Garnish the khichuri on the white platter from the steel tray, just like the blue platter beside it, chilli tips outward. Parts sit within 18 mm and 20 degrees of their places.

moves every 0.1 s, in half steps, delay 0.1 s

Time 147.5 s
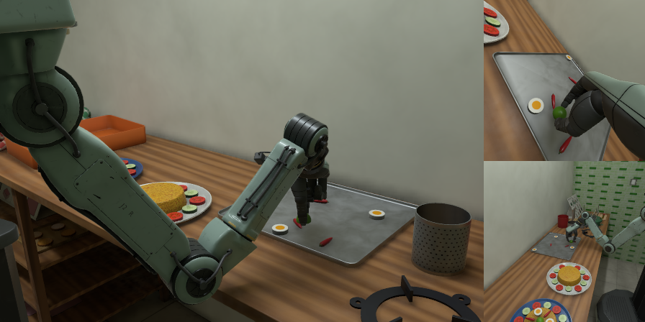C519 R530623506501600500526499597015t519531648i521577650m508553582r487549573e470621442

R402490550
R402492550
R402492550
R401492549
R403492548
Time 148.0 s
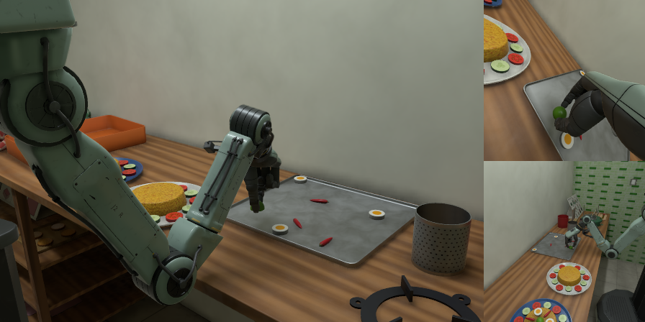C519 R503621520500600500526500597015t519531648i521577650m508553582r487549573e457625447

R404492550
R402494550
R401494549
R401494549
R404494550
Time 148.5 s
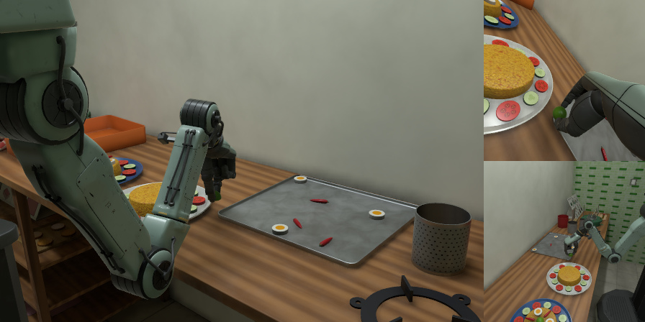C519 R478619533500600500526500597015t519531648i521577650m508553582r487549573e445626453

R406496549
R408498548
R416498543
R426498536
R437502530
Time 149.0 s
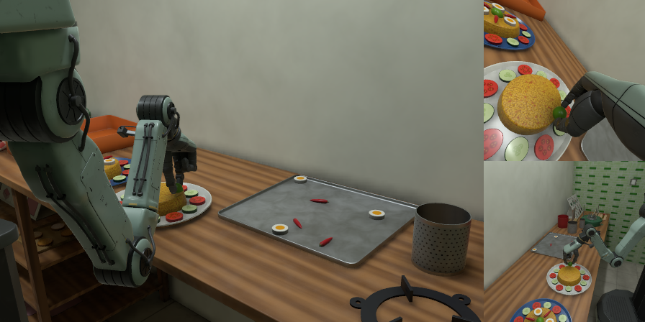C519 R450618547500600500526500597015t519531648i521577650m508553582r487549573e435625460

R448506527
R461510520
R472512515
R486514507
R496512502
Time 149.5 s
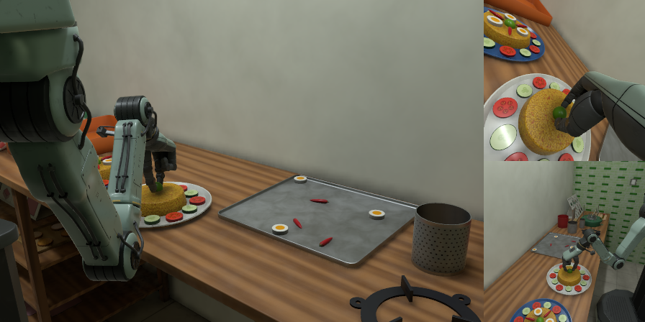C519 R437620554500600500526500597015t519531648i521577650m508553582r487549573e429624463

hold
hold
hold
Rt500502500i500498500
Rt500501500i500499500
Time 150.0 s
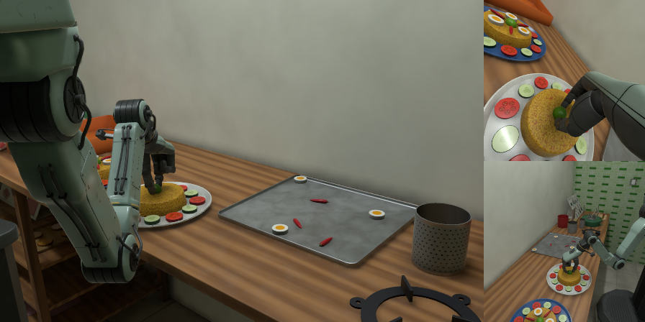C519 R436622554500600500526500597015t519531648i521577650m508553582r487549573e428624462

R500498500t500499500i500501500
hold
Rt500499500i500501500
Rt500498500i500501500
Rt500495500i499505500
Rt500494500i499508500m500500503r500499503
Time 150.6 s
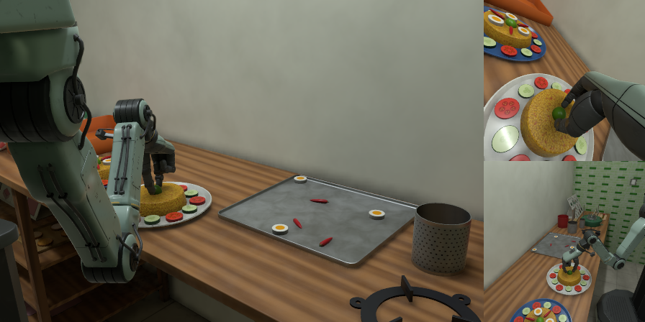C519 R436622554500600500526500597018t519529648i521579650m508553582r487549573e428624462

Rt500497500r500499505
Rr500499505
R500496500t501505500i501494500m499500505r500500504
R501490497t501508500
R507482496500502500500t500511500
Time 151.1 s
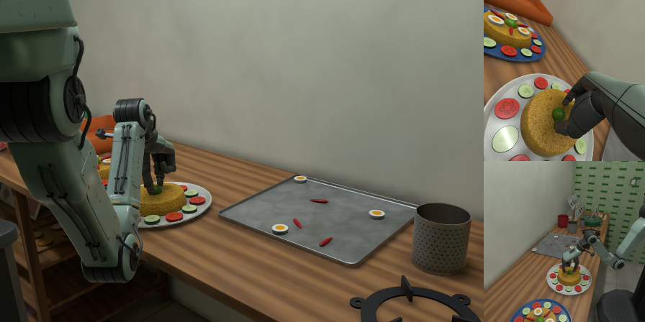C519 R436621554500600500526500597022t519527648i520584650m508553587r487548579e429624462

R522474491500508500500t500504500i500494499
R542474481500516500500t500503500i500495500
R564484471500524500500t500503500
R583492464498530501500t500503499i500497499r500500499
R593498459498532501500t500499500i500499500r499500500
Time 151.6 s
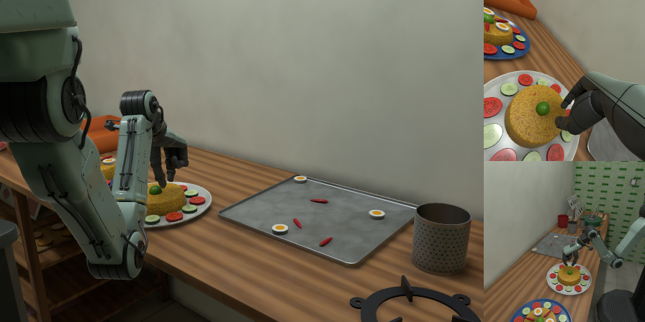C519 R448616549500600501539499592010t519535648i521576650m508553589r487549580e431623464

R597502457499530498500t500501500
R597506457499530498500t500503500i500496500m500500499r500500499
R597508457499532498500t500499500i500499500m500499500r501500500
R597510457499532498500t500501500i500501500
R597510457499532498500m500500501r500500501
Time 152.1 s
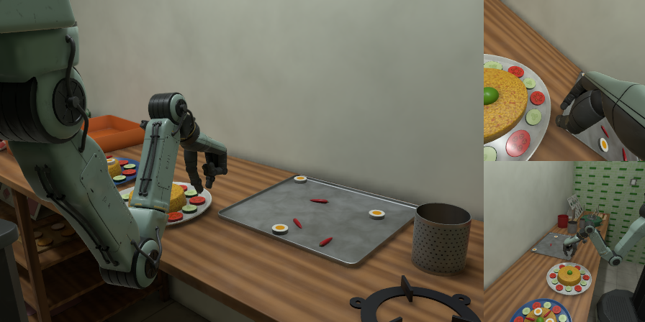C519 R474617537500600501565500576007t519537648i521573650m508552589r487549579e439625459

R598512458499530498500
R596512459500530500500
R595512458500530500500
R597512457499532498500
R597514457499532498500
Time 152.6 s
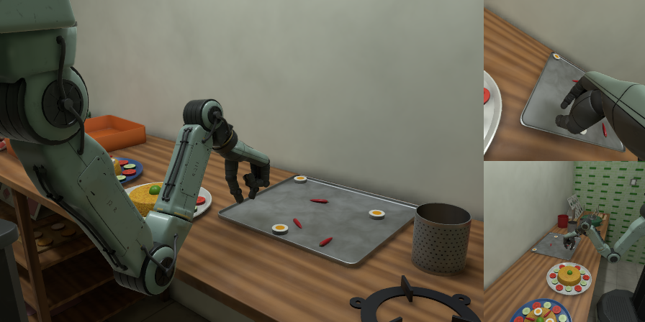C519 R501620525499600501584501554008t520537648i521575650m508553590r487549580e448625454

R594514460499530498500
R590516460499530498500
R583518464499532498500
R567516472499532498500
R548516480499528498500
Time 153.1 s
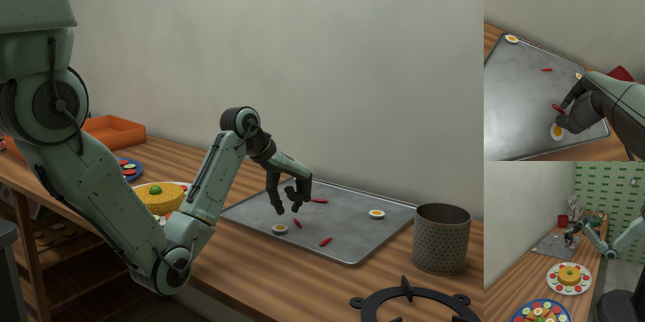C519 R524624515499600500596501530007t520537648i521575650m508553590r487549580e456624452

R524518490499522498500
R507514496501516497500
R500506500
R498502501499502498500
hold
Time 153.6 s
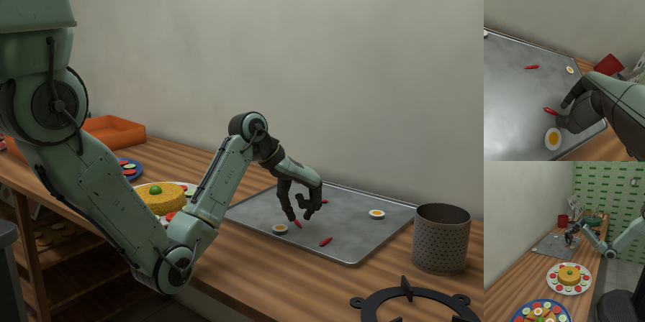C519 R531628512500600501599500512007t520538648i521575650m508553590r487549580e457623452

hold
R498514517500498500500t500502500i500497500
R497528533t500504500i500495500
R496524527
R499512512t500503500i501494500
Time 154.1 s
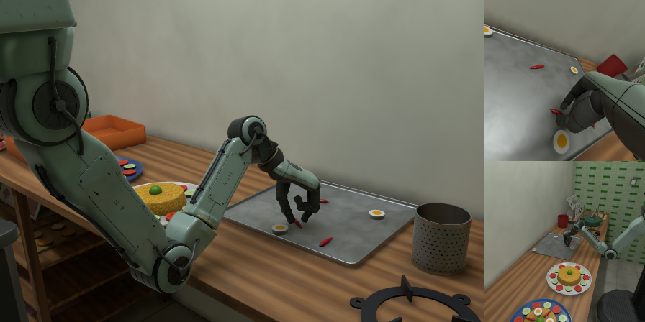C519 R530631516500600500599500512005t520539648i521573650m508553590r487549580e456623453

R499504503t500503500i501495500
Rt500503500i501495500
Rt500503500i501494500
Rt499503501
R500502500t500502499i500497498m500500499r500500499
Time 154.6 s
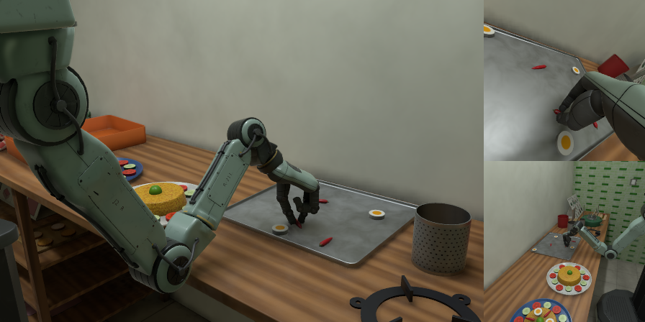C519 R530632517500600500599500512000t520543649i522566651m508553590r487549580e456623453

Ri500498498m500500497r500500497
R500498500m500499496r500500496
R500490500m500500496
R500484500m500500497r500501498
R500482500
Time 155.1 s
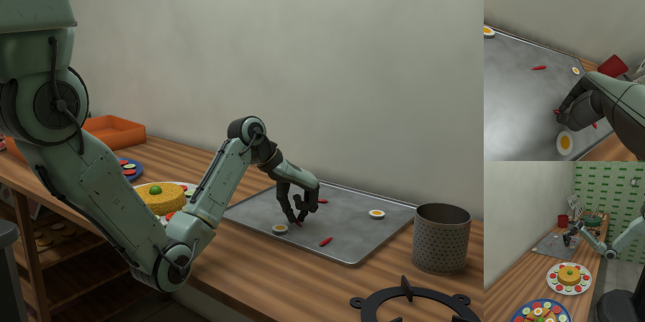C519 R530631517500600500599500512000t520543648i522565650m508552586r487549576e456623454

R500488500
hold
hold
R498494501500490500500
R493488504500482500500
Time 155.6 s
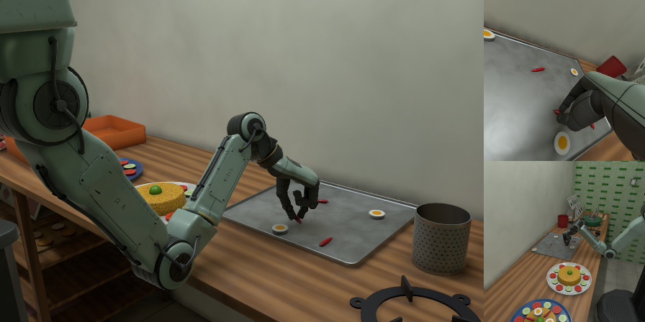C519 R530629517500600500599500513000t520543648i522565650m508553585r487549575e457622455

R480486508500474500500
R464488517500468500500
R445488524500466500500
R432486530500464500500
R422486536500464500500
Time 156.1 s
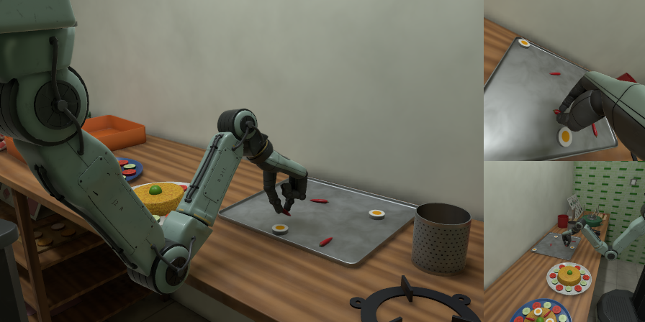C519 R520625522500600500592500540000t520543648i522565650m508553585r487550575e455624453

R415486537501464502500
R412488539501464502500
R412488539499466503500
R413488540499466503500
R413488540501464502500
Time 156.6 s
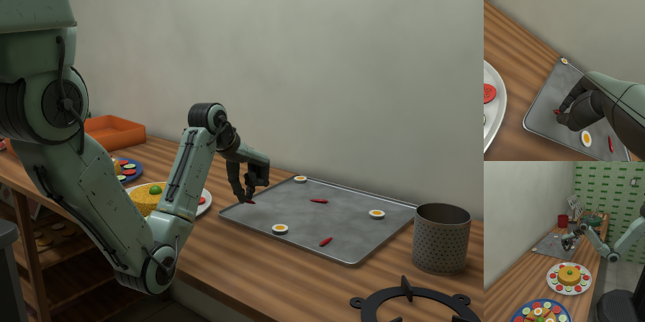C519 R496622532500600500573500568000t520543648i522565650m508553585r487550575e448625455

R410490540501464502500
R410490540501464502500
R413490540500464500500
R415492540500466500500
R418494538501466502500
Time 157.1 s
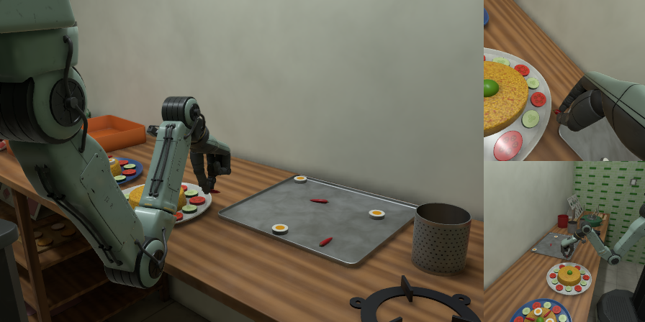C519 R472619543501600500545500589000t520543648i522565650m508553585r487550575e442624459

R424496535501464502500
R432498530501464502500
R440498527501466502500
R451502523501472502500
R460506518499480503500
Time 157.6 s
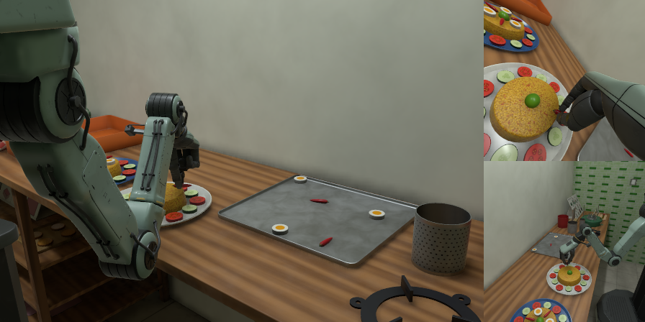C519 R452618552501600500514500599000t520543648i522565650m508553585r487550575e438623463

R471512513501490502500
R482516509501496502500
R491514505
R498510501
hold
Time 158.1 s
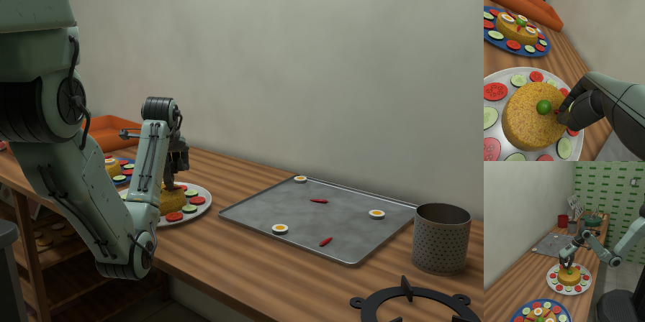C519 R447621555500600500507500600000t520543648i522565650m508553585r487550575e436623463

hold
hold
Rt500501500i500499500
R500498500t500501500i500499500
R500496500t500499500i500501500
Rt500499500
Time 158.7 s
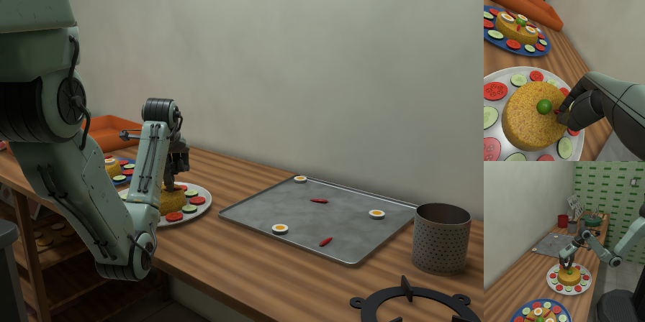C519 R447622555500600500507500600000t519543648i522566650m508553584r487550575e436623463

Rt500498500i500502500
Rt500498500
Rt500494500i499508500m500500502r500499502
Rt500495500m500500503r500499503
Rt500497500r500499503
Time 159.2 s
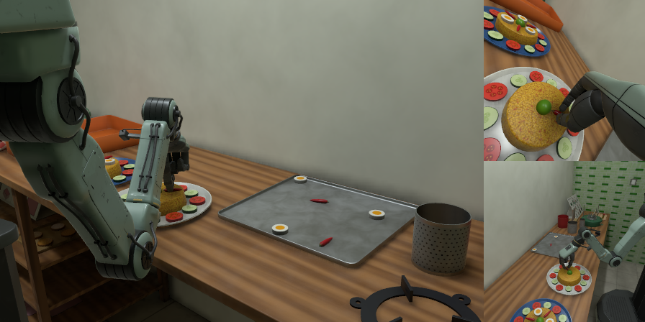C519 R447621555500600500507500600002t519540648i522569650m508553585r487549576e436623463

R500498500i499503500m500500503r500500502
R502492499r500500502
R506484499
R523482497499502498500
R546484497501506497500
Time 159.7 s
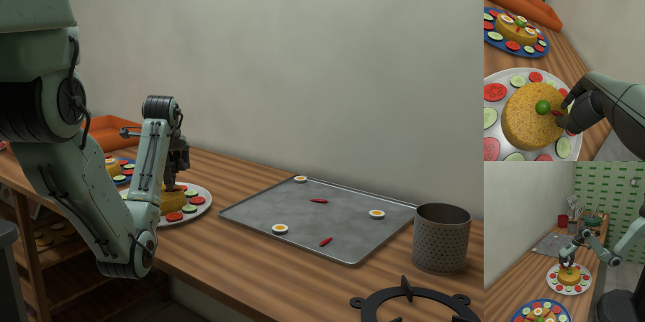C519 R447620554500600500507500600008t519537648i521575650m508553589r487548580e436622464

R570490496501508497500
R588496495498510496500
R598500494498510496500
R603502494500510496500
R605502493500510496500
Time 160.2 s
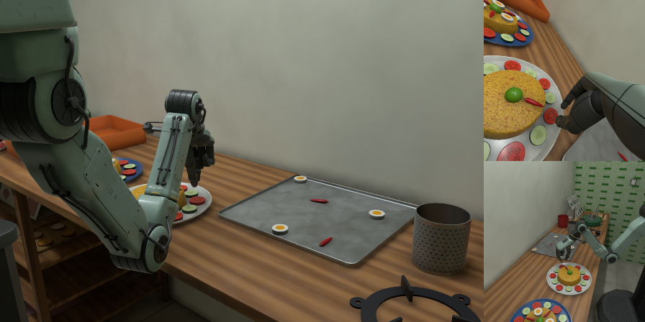C519 R467617553502600499514500599008t519537648i521575650m508553589r487548580e444620466

R606504492500510496500
R606506492500512496500
R605508493500512496500
R605508493500510496500
R605508493499510494500
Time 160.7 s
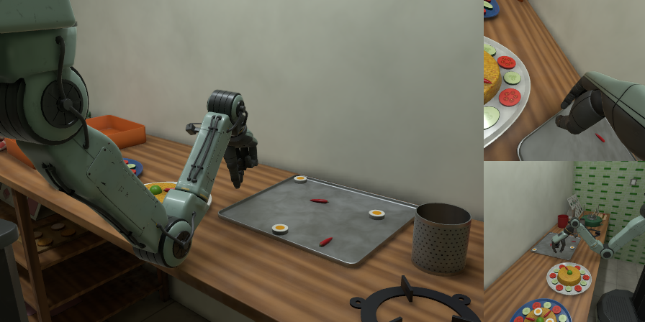C519 R497619551505600499524500597008t519537648i521575650m508553589r487548580e456617466

R605508493499510494500
R603508494500512496500
R603510494500512496500
R605512495500510496500
R601512495499510494500
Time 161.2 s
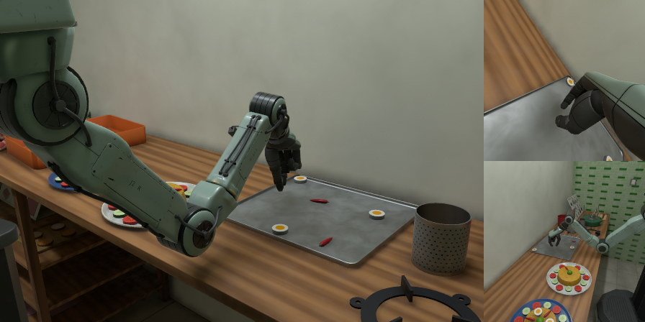C519 R523621550508600497533500594008t519537648i521575650m508553589r487548580e469610466

R592512495499510494500
R577514496500510496500
R557516497500510496500
R533516499499510494500
R512516501500506496500
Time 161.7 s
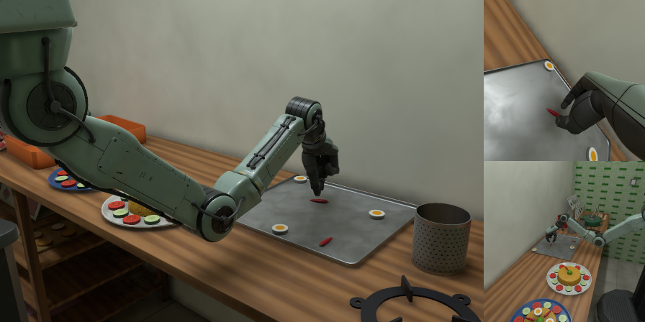C519 R549625548510599494543501590008t519537648i521575650m508553589r487548580e479603467

R501510502
hold
hold
R493514504t500501500i500499500
R488528506t500504500i500496500
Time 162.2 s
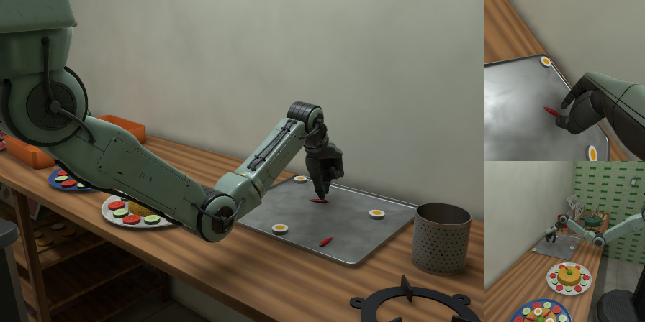C519 R551628548512599494545500589008t519537648i521575650m508553589r487548580e478604467

R489526506
R497512504t500504500i500496500
R500504500t500503500i501495500
Rt500503500
Rt500503500i501495500
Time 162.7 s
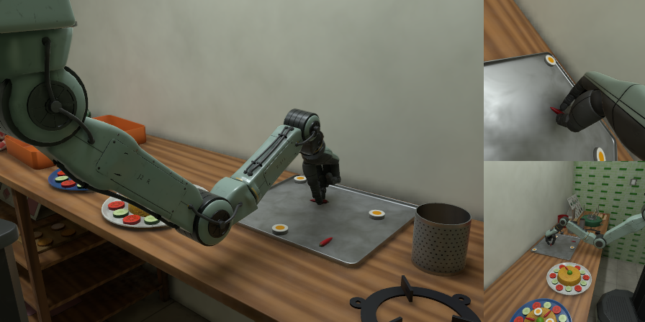C519 R550632549512599494545500589001t519541648i521570650m508553589r487548580e476605466

Rt500503500i500495500
Rt500504500i500495500
Rt500499500i500499499
R500496500t500502499i500497498m500500499r500500498
R500492500m500500497r500500497
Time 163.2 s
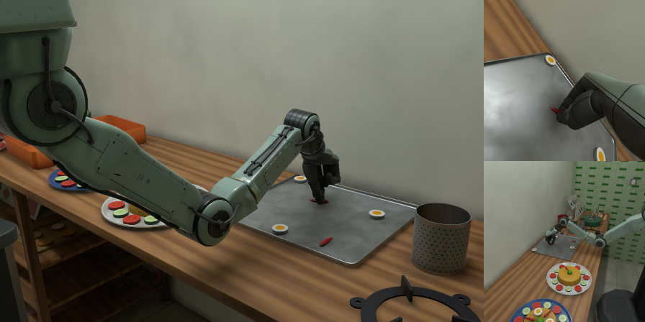C519 R549632549512599494545500589000t519544649i522565651m508553589r487548580e476605466

R500484500t500505499i500496500m500500496r500500496
R500482500
R500486500m500500498r500501498
Ri501496499
Ri501496499m500500499
